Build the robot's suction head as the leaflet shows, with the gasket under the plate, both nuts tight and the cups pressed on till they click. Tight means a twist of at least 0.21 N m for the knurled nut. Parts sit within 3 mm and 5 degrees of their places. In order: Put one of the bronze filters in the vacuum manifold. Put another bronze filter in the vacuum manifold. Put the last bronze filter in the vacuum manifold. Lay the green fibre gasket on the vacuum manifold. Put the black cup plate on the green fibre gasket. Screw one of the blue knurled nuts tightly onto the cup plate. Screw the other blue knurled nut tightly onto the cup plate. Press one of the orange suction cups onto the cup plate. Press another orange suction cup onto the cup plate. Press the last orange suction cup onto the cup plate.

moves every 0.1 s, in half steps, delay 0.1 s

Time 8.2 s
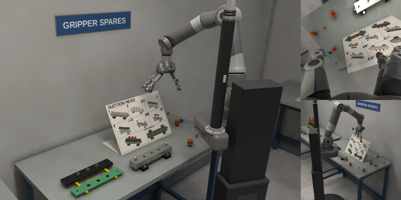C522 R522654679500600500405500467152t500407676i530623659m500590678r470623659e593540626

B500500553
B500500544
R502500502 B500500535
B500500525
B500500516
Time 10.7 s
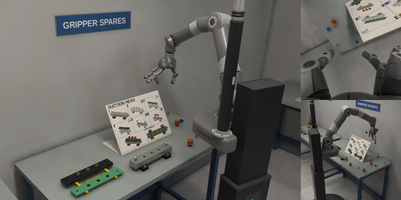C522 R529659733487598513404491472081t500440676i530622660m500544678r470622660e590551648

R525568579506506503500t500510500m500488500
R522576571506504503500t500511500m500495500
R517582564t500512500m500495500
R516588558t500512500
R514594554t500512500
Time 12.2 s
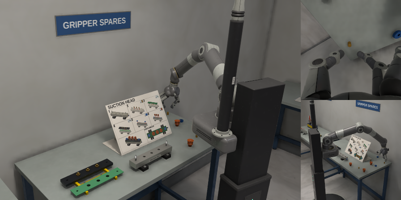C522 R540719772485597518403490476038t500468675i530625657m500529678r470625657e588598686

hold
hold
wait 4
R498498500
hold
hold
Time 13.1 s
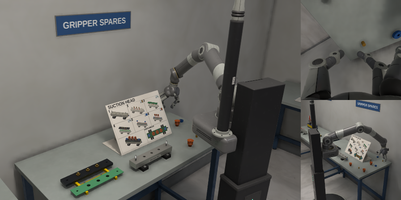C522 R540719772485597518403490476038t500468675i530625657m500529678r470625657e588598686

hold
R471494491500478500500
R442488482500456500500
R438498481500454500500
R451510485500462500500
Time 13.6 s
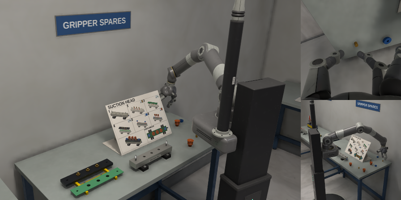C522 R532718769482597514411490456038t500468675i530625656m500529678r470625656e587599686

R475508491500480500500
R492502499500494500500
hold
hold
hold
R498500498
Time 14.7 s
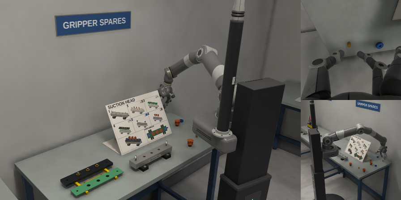C522 R527719767480597512417490444038t500468675i530625656m500529678r470625656e586602687

R504524500t500504500m500496500
R506548501
R504552500t500504500m500496500
R500540502t500504500m500496500
R500522500t500504500m500496500
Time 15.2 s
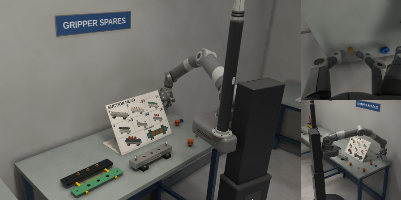C522 R527729768480597511417490444028t500473675i530625656m500524678r470625656e585609689

Rt500504500m500496500
R500500500t500504500m500496500
Rt500504500m500496500
Rt500504500m500496500
Rt500504500m500496500
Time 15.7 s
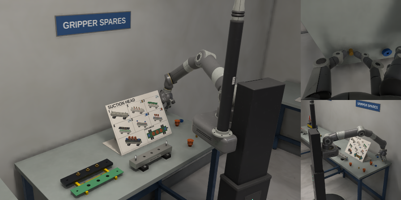C522 R527730768480597512417490444017t500478675i530625656m500519678r470625656e585610689

Rt500504500m500496500
Rt500504500m500496500
Rt500504500m500496500
R502492498500502500500t500501500i500499501m500497499r500499501
R505462490500508500500t500503498i500495504m500492496r500495504
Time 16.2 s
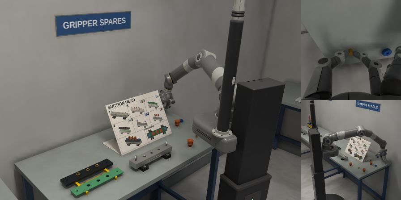C522 R527730768480597512417490445011t500482676i530625656m500516678r470625656e585610689

R510432481500516500500t500507497i500493506m500486494r500493506
R518418462500532500500t500508496i500492506r500492506
R528420445500548500500t500509497i500492506r500492506
R533424435500556500500i500492506r500492506
R534428431498560500500i500492505r500492505
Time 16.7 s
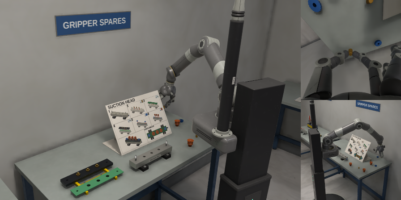C522 R533709756485597519403490477008t500482675i530614665m500514677r470614665e585581677

R536430431498560500500i500492505r500492505
R534430431498562500500i500492505m500487495r500492505
R534432431498562498500i500492505r500492505
R534434429496562498500i500492504r500492504
R532436427496562498500i500492504r500492504
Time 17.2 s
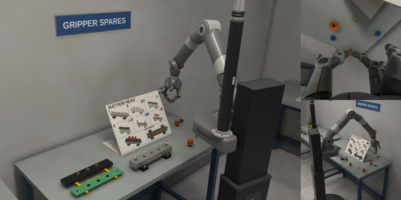C522 R543692739496597524405489530008t500482675i530604672m500514677r470604672e580562659

R531438423498562498500i500493504r500493504
R525446416498558498500
R520454412498554498500
R514464407498548498500
R505472402496542498500
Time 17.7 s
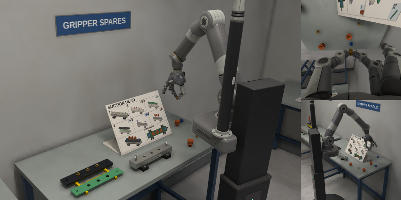C522 R550677716508597522436488576008t500482675i530596676m500514677r470596676e578547635

R495484399496534498500
R489496398498526498500
R483510400498516498500
R477518401498508498500
R472526406
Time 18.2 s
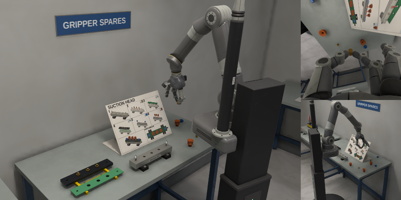C522 R548675688514597519457489590008t500482675i530595676m500514677r470595676e582540618

R468532408498498500500
R463538411498492500500
R461544413498488500500
R459546417498486500500
R459548419498484500500
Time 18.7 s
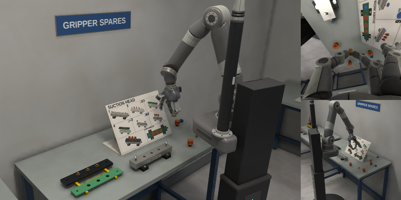C522 R538686663513597519452489587008t500482675i530595676m500514677r470595676e578540613

R459548419500484500500
R461548417500484500500
R459550417498484502500
R460552421498486502500
R462552423500484502500
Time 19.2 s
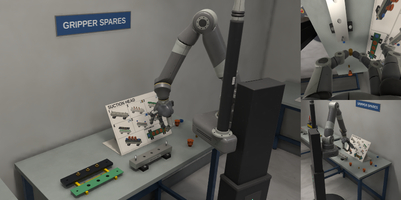C522 R527700640511597521439490579008t500482675i530595676m500514677r470595676e564545609

R464554426500484502500
R471554438498488502500
R478548459498492502500
R492528481
R498508496
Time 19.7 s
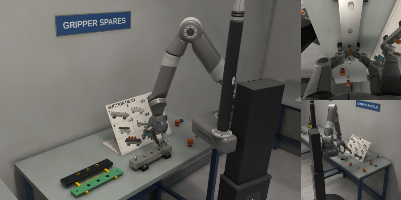C522 R519714624508597522431490572008t500482675i530595676m500514677r470595676e548554601

hold
hold
hold
hold
hold
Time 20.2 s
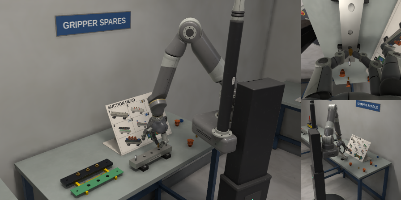C522 R519714624508597521431490572008t500482675i530595676m500514677r470595676e547554601

hold
R502502500
R502510500498500498500
R502520500496500498500
R502522502
R502518502
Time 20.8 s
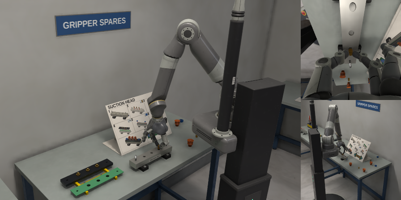C522 R519717624509598520431492572008t500482675i530595676m500514677r470595676e545556602

R502510500
hold
R500500500
hold
Rt500506498i500499500m500491497r500499500
Rt500502499i500499500m500497499r500499500
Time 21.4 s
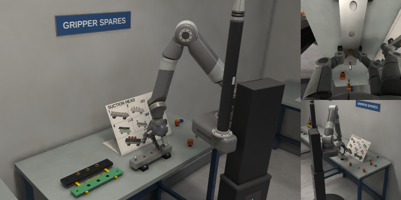C522 R519719624509598520431492572008t500482675i530595676m500514677r470595676e543558602

R500500500500498500500t500499500i500501500m500501500r500501500
R500500500500496500500t500498500i500501500m500502500r500501500
Rt500496500m500503499
Rt500495500m500503499
Rt500490501i500514492m500508500r500514492
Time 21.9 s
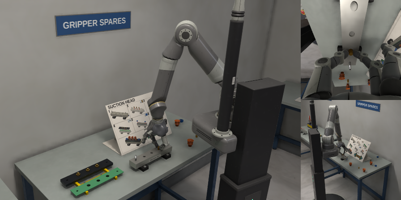C522 R519719624508598520430492571013t500481675i530596676m500517678r470596676e543558602

Rt500489501i500517490r500517490
Rt500489501i500517490m500506501r500517490
R502496502t500489501i500516489m500504501r500516489
R505468511500502500500t500494500i500513490m500506500r500513490
R512440521500506500500t500498500
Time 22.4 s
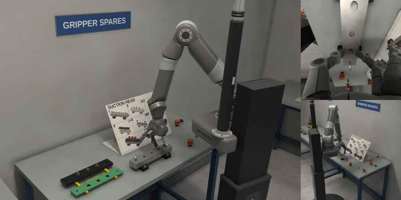C522 R519719624508598520430492571033t500469676i530615665m500525678r470615665e543557602

R525434547500512500500t500501500i500505495r500505495
R535444568500516500500
R537456581500520500500
R541462585500520498500i500501499r500501499
R547468586502522498500
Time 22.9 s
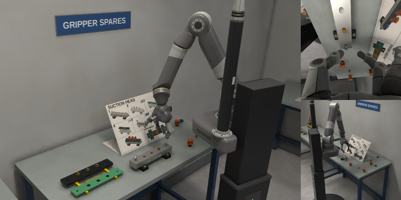C522 R526703638510598519439491579039t500467676i530624657m500530678r470624657e560547610

R549474586502522500500i500501500r500501500
R557482583500524500500
R564492579502524498500
R570502574502524498500
R573512566502522498500
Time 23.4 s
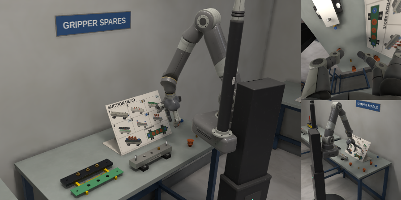C522 R543697664515598516459491591039t500468676i530625657m500530678r470625657e570544620

R578522559502522500500
R583528551502522500500
R584534545502522498500
R584540541502522498500
R582544541502520500500
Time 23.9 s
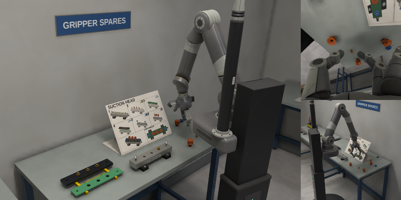C522 R564704677518597514478490597039t500468676i530625657m500530678r470625657e570548629

R576548539500518500500
R559552529500514500500
R536552518502508498500
R515532508
R502510500502500500500
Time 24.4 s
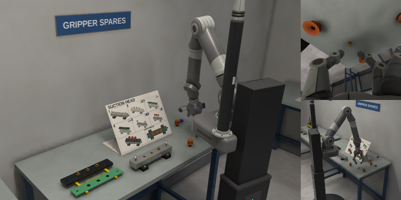C522 R582718686520597511493491599039t500468676i530625657m500530678r470625657e568557646

hold
hold
hold
hold
hold
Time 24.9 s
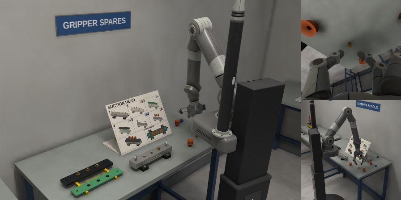C522 R582719686520597511493490599039t500468676i530625657m500530678r470625657e566558646

hold
hold
R500526500t500505500m500495500
R500550502
R500552502t500505500
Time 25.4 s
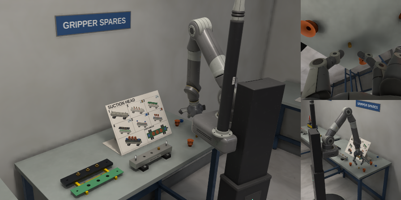C522 R582721686520597511493490599038t500468676i530625657m500529678r470625657e565560648

R500542502t500505500m500495500
R502522498t500505500m500496500
Rt500505500m500496500
R500500500t500505500m500496500
Rt500505500m500496500
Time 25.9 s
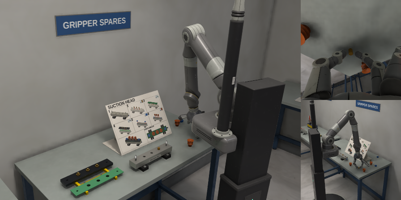C522 R582730687521597511493490599023t500476676i530625657m500522678r470625657e559568653

Rt500505500m500496500
Rt500505500m500495500
Rt500505500
Rt500504500m500495500
R498494500t500502499m500497499
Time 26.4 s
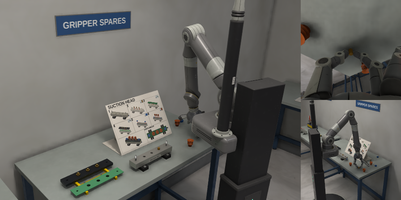C522 R582730687520597511493490599011t500482676i530625657m500517678r470625657e559568653

R492466495t500505498i500497502m500491497r500497502
R486438484t500508496i500493506m500486494r500493506
R467430466500496500500t500509496i500490508m500486494r500490508
R451438450500492500500t500510496i500492506m500485494r500492506
R440446441500492500500i500494504r500494504e510454425
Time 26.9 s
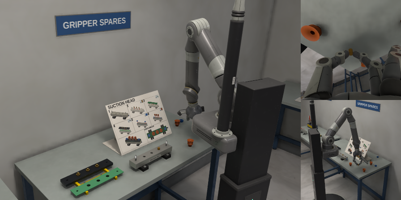C522 R578719683520597512492489599009t500483675i530616664m500515678r470616664e563558643

R437452437498492500500i500497502r500497502
R435456434498492500500
R433462434498490500500
R431468432498488498500
R431472432498488498500
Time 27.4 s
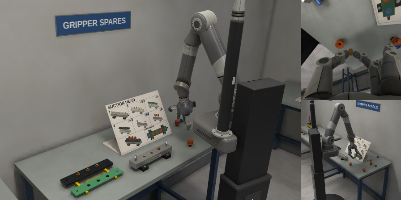C522 R561706665518597514483489598008t500483675i530605672m500515678r470605672e566547623

R431478432500484500500
R429484430500482502500
R427492428498480500500
R427498430498478500500
R429508430498476500500
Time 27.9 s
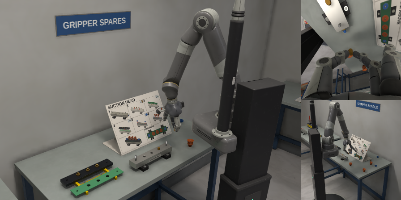C522 R539700644516597517465489593008t500483675i530605672m500515678r470605672e564545608

R429514430498474500500
R429520430498472500500
R431524430500472502500
R433530432500472502500
R435534434500472502500
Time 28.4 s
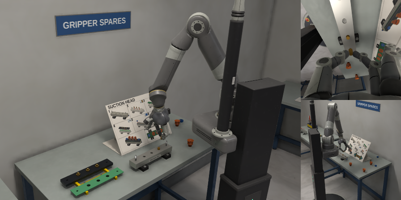C522 R521705626512597520445490583008t500483675i530605672m500515678r470605672e555549601

R449540450498478502500
R466542466498486502500
R484528484
R496508496500498502500
hold
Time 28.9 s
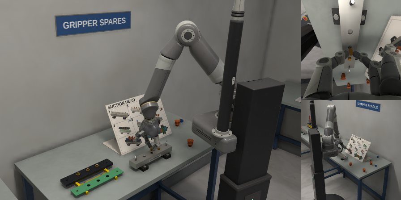C522 R509715614509597522431490572008t500483675i530605672m500515678r470605672e543557596

hold
hold
hold
hold
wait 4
R504510500
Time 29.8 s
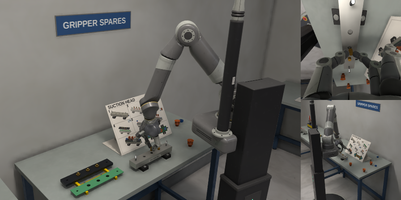C522 R509714614508597522431490572008t500483675i530605672m500515678r470605672e544557595

R504520500
R502522500
R500516500
R502508500
hold
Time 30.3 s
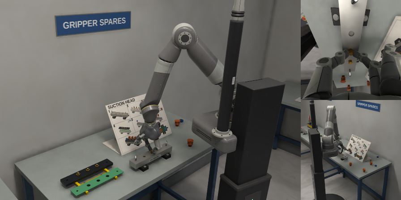C522 R509719614508597522431490572008t500484675i530605672m500515678r470605672e540560595

hold
R500502500500498500500t500505498i500501499m500493497r500501499
Rt500499500i500501500m500499500r500501500
R500500500500498500500t500498500i500501500m500501500r500501500
R500500500500498500500t500497500m500502500
R502502500500498500500t500496500m500503499
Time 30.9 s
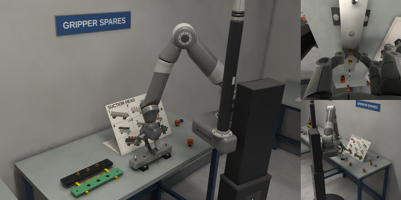C522 R509719614508597522430490571011t500483675i530605672m500517678r470605672e540560595

Rt500491500i500505497m500508499r500505497
Rt500488501i500512491m500508500r500512491
Rt500487501i500509493m500506501r500509493
R500500500t500489501i500512490r500512490
R502496502t500487501i500511491m500504500r500511491
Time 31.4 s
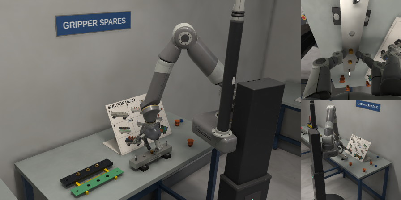C522 R509719614508597522430490570026t500475675i530613667m500525678r470613667e540560595

R508472515500502500500t500494501m500505500
R521448532498506502500t500499500m500504500
R538448556498510504500t500502500i500502498r500502498
R550462578498512504500
R553472584496514504500i500501499r500501499
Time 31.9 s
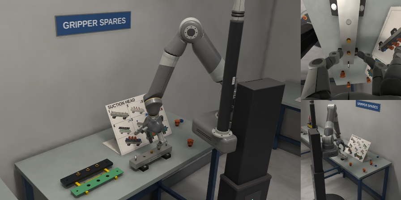C522 R514710621507598520433489573040t500466676i530624658m500530678r470624658e549553600

R555474585496514504500
R557476587498514504500
R555478587498516504500
R555480589496516504500
R557482589498516504500
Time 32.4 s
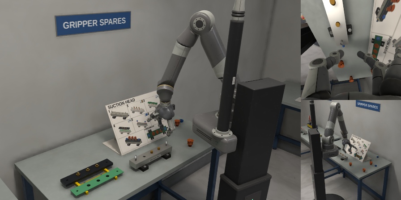C522 R529703645505599516444490582039t500467676i530625657m500530678r470625657e563546613

R557484589497516506500
R557484587497514506500
R557484589500514504500
R555484589500514504500
R553484588497512506500
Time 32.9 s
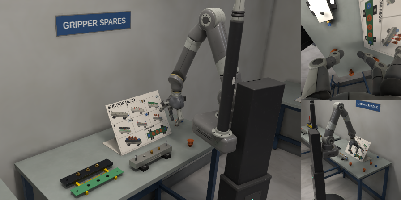C522 R545699670502599512457490590039t500467676i530625657m500530678r470625657e576544625

R552486590497512506500
R552488592497510506500
R548490594499504506500
R544492595499500508500
R538494597497494508500
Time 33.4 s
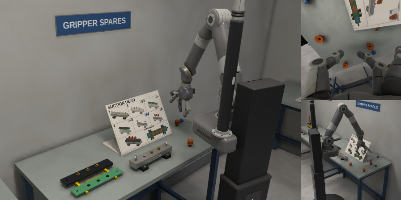C522 R559695695497600510466490593039t500467676i530625657m500530678r470625657e587546637

R523502601497482510500
R507510599497468510500
R481520578497452510500
R456528554495440508500
R440532530497436506500
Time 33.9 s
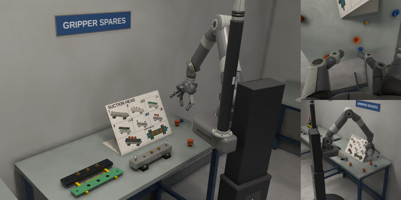C522 R563696721487599503445490583039t500467676i530625657m500530678r470625657e598556656

R430534512497436506500
R427536504498438504500
R425538504498438502500
R425544504496436502500
R429548502496438502500
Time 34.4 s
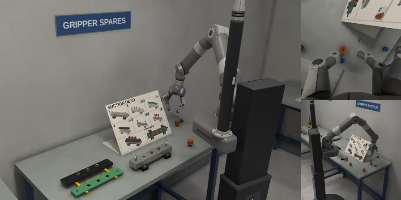C522 R542707725487598489405490530039t500467676i530625657m500530678r470625657e593576674

R443554502498452502500
R462554502498468502500
R480534500500484502500
hold
R502498500502500500500
